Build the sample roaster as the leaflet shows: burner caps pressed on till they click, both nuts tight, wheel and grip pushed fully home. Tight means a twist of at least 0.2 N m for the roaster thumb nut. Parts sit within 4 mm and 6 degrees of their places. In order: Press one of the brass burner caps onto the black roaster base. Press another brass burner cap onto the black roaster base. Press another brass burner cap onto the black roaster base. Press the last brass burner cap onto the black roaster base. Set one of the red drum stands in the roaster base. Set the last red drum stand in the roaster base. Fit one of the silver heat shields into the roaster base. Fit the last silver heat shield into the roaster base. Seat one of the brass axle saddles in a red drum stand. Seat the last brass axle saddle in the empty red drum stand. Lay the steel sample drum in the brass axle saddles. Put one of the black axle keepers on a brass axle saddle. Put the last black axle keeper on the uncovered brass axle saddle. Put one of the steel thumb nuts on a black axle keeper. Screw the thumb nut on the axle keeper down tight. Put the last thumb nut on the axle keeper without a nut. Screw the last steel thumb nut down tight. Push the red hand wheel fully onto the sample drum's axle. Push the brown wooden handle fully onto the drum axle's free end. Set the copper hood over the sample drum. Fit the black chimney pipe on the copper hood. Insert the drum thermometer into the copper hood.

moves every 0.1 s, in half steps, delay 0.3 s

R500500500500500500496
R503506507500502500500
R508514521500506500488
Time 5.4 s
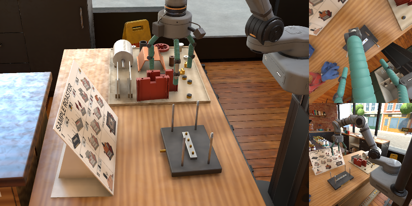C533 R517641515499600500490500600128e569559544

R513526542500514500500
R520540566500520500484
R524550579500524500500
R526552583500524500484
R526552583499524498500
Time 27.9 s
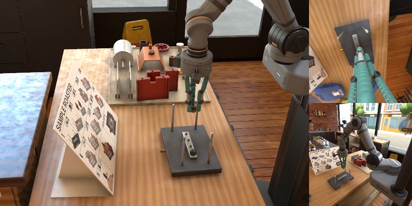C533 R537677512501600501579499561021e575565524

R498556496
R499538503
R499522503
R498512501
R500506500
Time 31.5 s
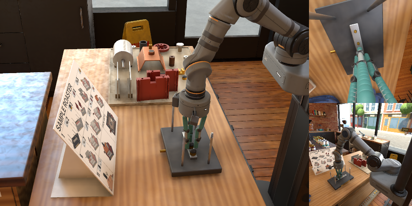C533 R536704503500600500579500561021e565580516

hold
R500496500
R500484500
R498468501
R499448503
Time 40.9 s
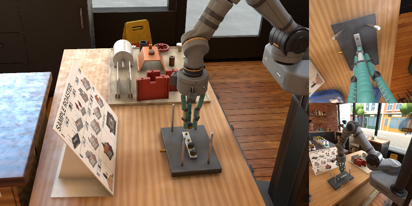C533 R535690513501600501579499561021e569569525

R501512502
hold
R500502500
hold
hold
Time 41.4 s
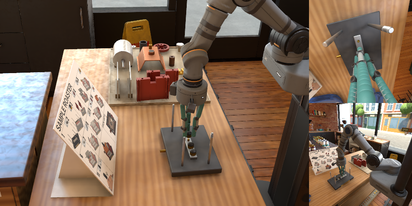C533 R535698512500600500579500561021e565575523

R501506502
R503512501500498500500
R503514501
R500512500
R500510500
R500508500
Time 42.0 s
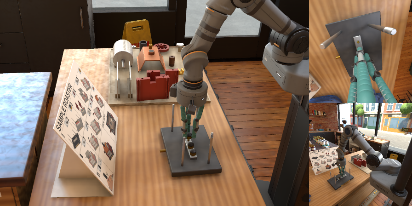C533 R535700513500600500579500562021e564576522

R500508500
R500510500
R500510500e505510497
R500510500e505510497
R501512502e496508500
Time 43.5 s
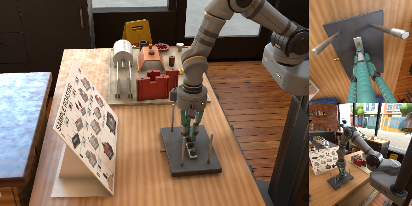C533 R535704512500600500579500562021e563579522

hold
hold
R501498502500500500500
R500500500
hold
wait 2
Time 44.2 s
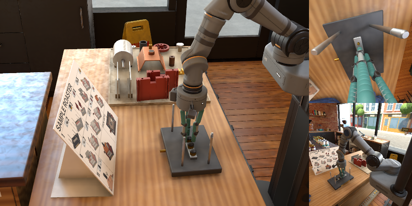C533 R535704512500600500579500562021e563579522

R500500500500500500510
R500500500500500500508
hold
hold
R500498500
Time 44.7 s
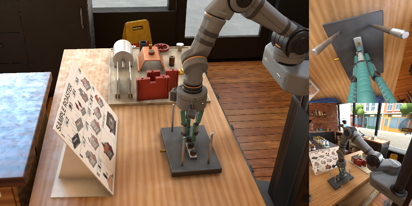C533 R535704512500600500579500562023e563579522

R500486500
R501470502
R502450504
R501432506
R498412514
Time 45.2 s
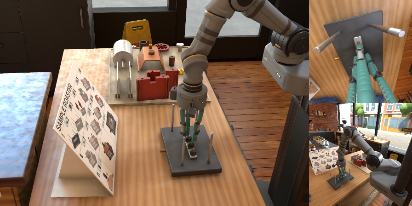C533 R535700513500600500579500562029e565577522

R499402527
R500406547
R497416565
R494436582501502497500
R494456596
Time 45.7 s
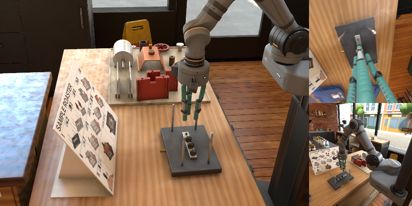C533 R535677519499600500579501562029e576562530

R496474604
R495488608499500498503
R496500610500502500500
R494510609
R495516608
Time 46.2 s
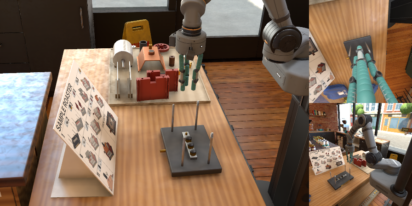C533 R534666545500600499579501561030e580556546

R496520605
R496522605
R495522608
R495520608
R495520606500502500503
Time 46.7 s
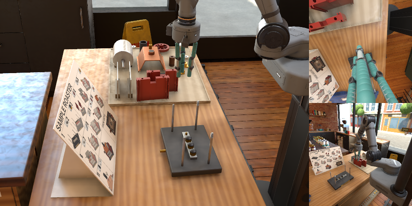C533 R532670575500600500580501561032e574557563

R495520606
R495522606
R495522606
R495522606503502501500
R496520605
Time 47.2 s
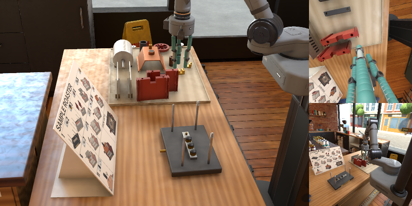C533 R531676605500600499580500560035e567562583

R496520605
R495520608
R495522608
R495522606501502502500
R495524606501502502503
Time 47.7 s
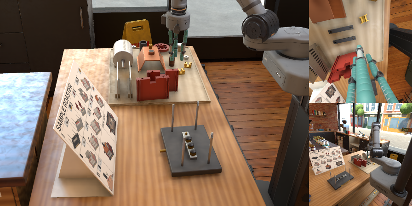C533 R530682635501600500580500559035e562570605

R495526606501500502503
R495528606
R496530604
R496534599
R495536584
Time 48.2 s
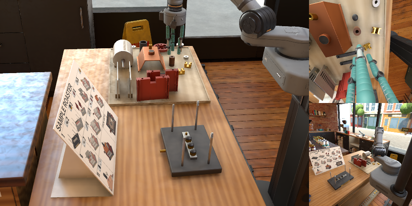C533 R529688661501600499581500559038e560580623

R495536564504502503500
R495534537
R497528517
R498518505501500502500
R498510501
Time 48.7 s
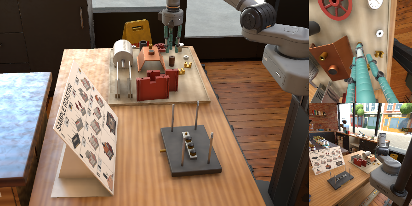C533 R528698685501600500581500558038e560598643

R500506500
hold
hold
hold
R500502500
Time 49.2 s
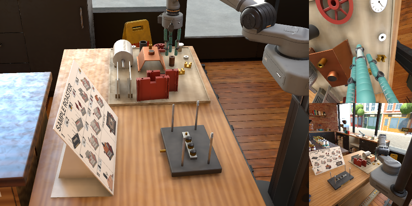C533 R528701685500600500581500558038e560601644

R500506500
R502514499
R504522498
R505528497
R503530501
R500528500
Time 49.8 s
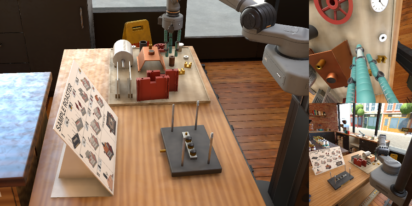C533 R528704685500600500581500558038e560602645

R500520500
R500510500
R500504500
hold
hold
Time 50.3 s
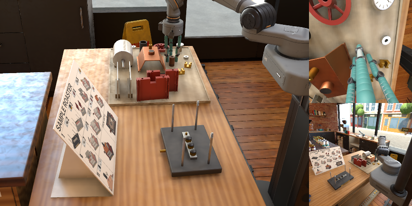C533 R529710685500600500581500558038e559606646

R500500500500500500474
hold
hold
hold
hold
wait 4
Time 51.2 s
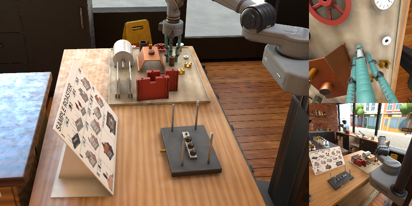C533 R529711685500600500581500558030e559606646

hold
hold
hold
R500490500
R500478500
R500454496
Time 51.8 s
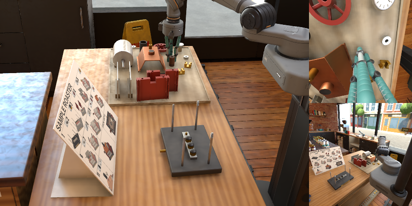C533 R529711685500600500581500558021e559606646

R501430488
R500414471e505440463
R501410455e506432451
R501416436
R503428421
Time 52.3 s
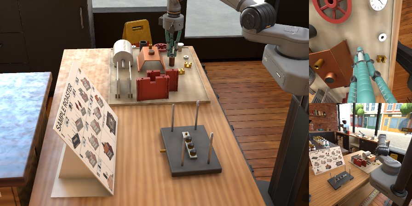C533 R528701684499600500581500558021e560598643

R504442410
R504452401
R503464397
R504472395498498496500
R503480393
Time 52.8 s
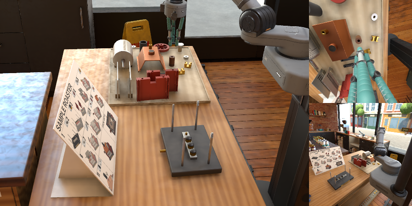C533 R529680666499600501581501558021e563578625

R502486391
R504490390
R504492390
R505492392
R504492395
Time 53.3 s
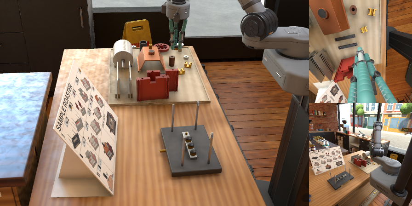C533 R530672634500600501581500559021e566564598

R503492393499498498500
R505490392
R505490392
R503492393
R503492393
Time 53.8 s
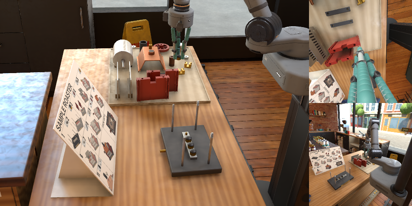C533 R531670604500600501580500560021e571558578

R503492393
R503492393
R503494393500498500500
R503498393
R503504393
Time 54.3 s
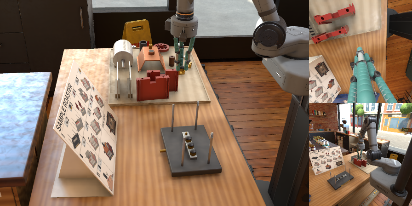C533 R532667574500600501580500560021e576556560

R504512395497498499500
R503522397
R503536402
R503550408
R502568424
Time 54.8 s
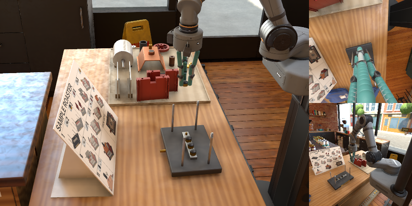C533 R533668547500600501580499561021e577557547

R501582442
R501582464499500503500
R499572483
R500554496
R500536500
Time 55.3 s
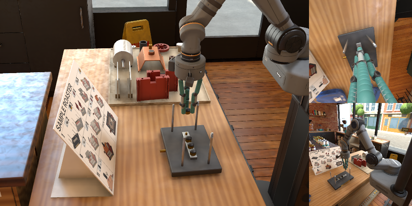C533 R534687523501600501579499561021e567568530

R499522503
R498512501
R500504500
R500502500
hold
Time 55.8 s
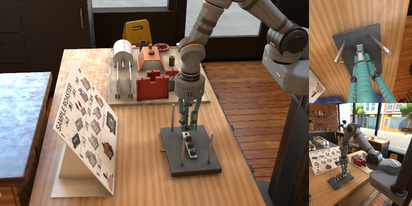C533 R533698521500600500579500561021e562574529

hold
hold
R501506502
R504510503
R501512502
R500510500
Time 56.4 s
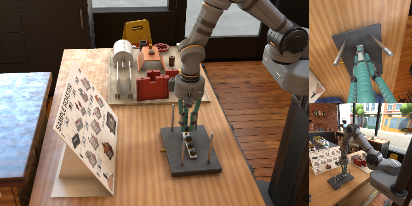C533 R533699521500600500579500561021e562575529

R500510500
R500510500
R500510500
R501508502
R501508502
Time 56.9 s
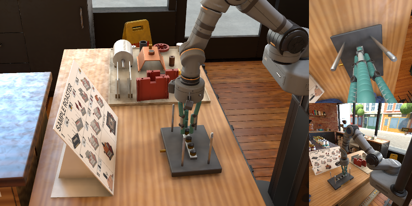C533 R534702521500600500579500561021e560577528

R501510502e501512497
R501514502
R501516502
hold
hold
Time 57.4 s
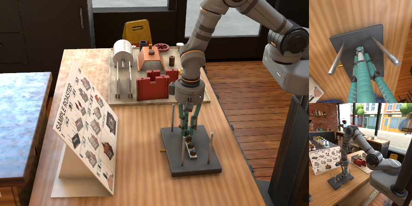C533 R534703521500600500579500561021e560578528

R499506503
R499500503
R499496503
R499492503
hold
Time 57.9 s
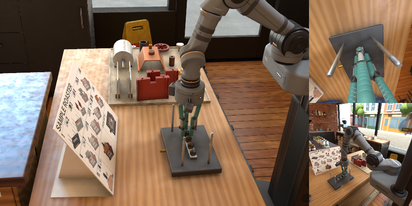C533 R534704521500600500579500561021e560578528

hold
R501498502
hold
R501498502500500500500
hold
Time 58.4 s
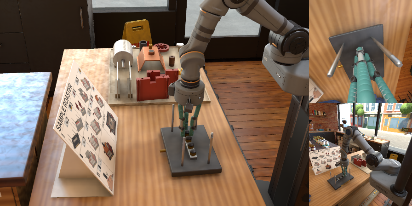C533 R534704521500600500579500561021e560578528

R500500500
hold
hold
hold
R500500500500500500510
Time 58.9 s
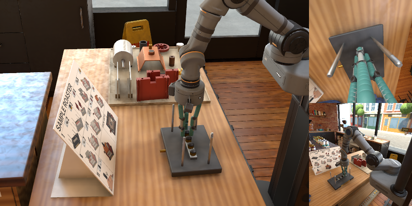C533 R534704521500600500579500561021e560578528

R500500500500500500508
hold
hold
R500496500
R500486500
R501472502500498500500
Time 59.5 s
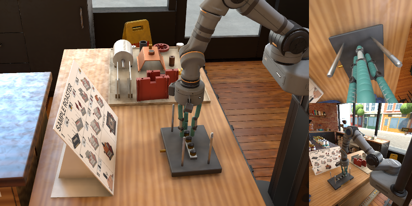C533 R534704521500600500579500561029e560578528

R500452504
R496434506502498499500
R492418517502492499500
R488410530499486498503
R480416551499478498500
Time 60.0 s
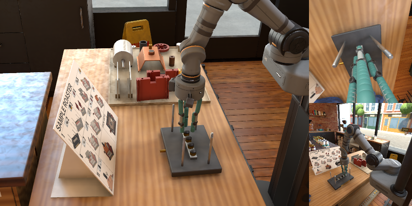C533 R533696522500600500579500561029e566571530

R472428568499472498504
R466444582499466498500
R463460590499460498500
R461476596500458500500
R460488598500458500504
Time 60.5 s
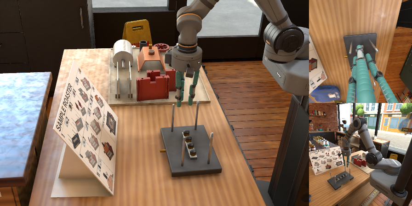C533 R528673535500600500566500575033e572560542

R461496600500458500500
R460502598500458500500
R460506598500458500500
R460508598500458500504
R460512598501458502500
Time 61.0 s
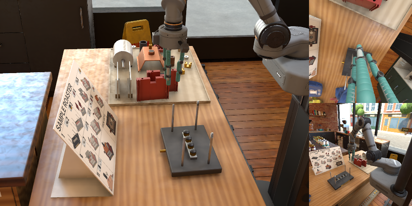C533 R518669562500600500531500595037e564561560

R463518595501460502500
R469522581500466500500
R476526562501474502500
R484528536501484502500
R492526515
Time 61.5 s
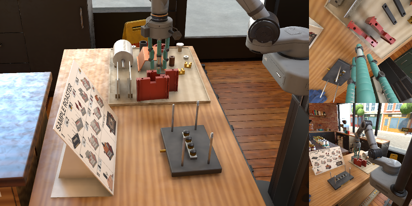C533 R507672589501600500492500600041e553568578

R497518504501498502500
R501512502
hold
R499502498
hold
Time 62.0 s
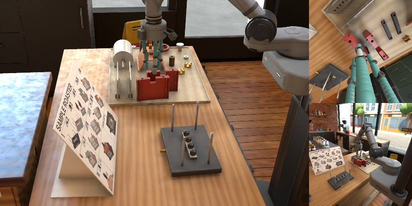C533 R504679596501600500481500598041e550571582

hold
hold
hold
R498508501
R496520502
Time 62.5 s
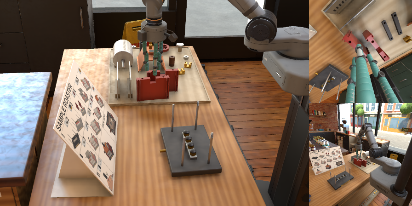C533 R504679595500600500481500598041e550571582

R496532502
R498542501
R500544500
R500544500499502503500
R500542500
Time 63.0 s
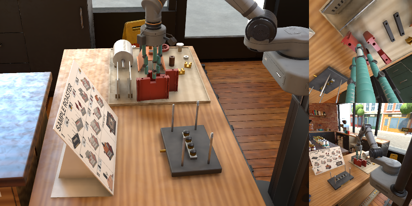C533 R503686596500600500481500598041e547575583

R501538502500500500500
R500528500
R500516500
R500506500
hold
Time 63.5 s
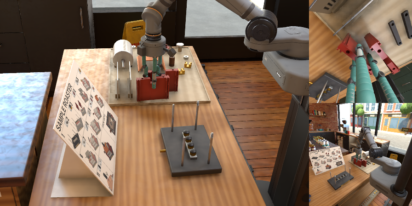C533 R503697596500600500482500598041e543581584

hold
R500500500500500500476
hold
hold
hold
hold
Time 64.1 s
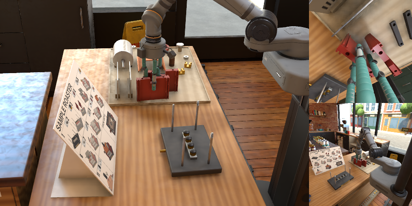C533 R503697596500600500482500598040e542581584

hold
hold
hold
R500490500
R500478500
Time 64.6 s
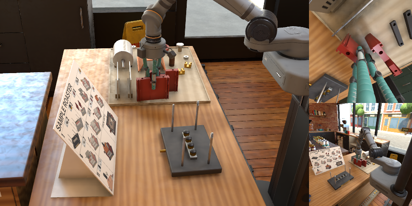C533 R503697596500600500482500598026e542581584

R500456496
R504434489
R511416471
R516410453
R520420433
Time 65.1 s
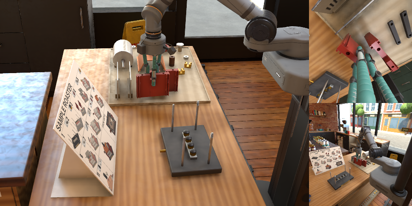C533 R504689595500600500482500598026e546576582

R524432420500502500500
R528444414
R530452409e541474437
R531460406
R532464403
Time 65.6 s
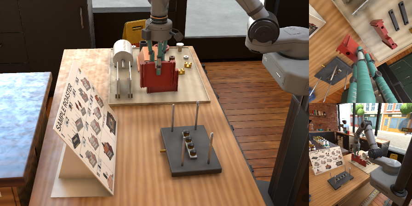C533 R509669577499600500483499598026e559563569

R532468403500502500500
R533472405
R532476403
R531478401499500498500
R531478401
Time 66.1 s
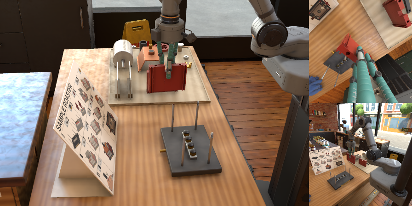C533 R518661550499600500484499599026e570558552

R532478403
R532478403500502500500
R534478402
R532482403
R531484401498500501500
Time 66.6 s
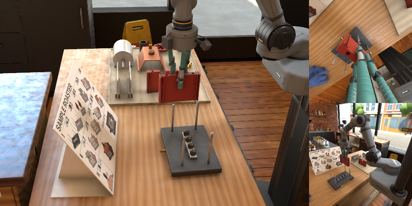C533 R527655523500600501485499599026e578557539

R531486401
R532492403498502501500
R529502416
R522510434
R512518464
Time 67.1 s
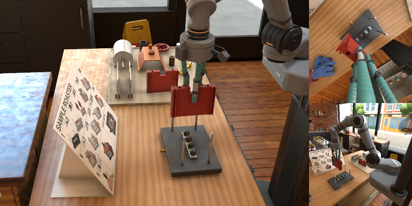C533 R535652496500600501486499599026e582559525

R503522488
R502516499
R501508502
hold
hold
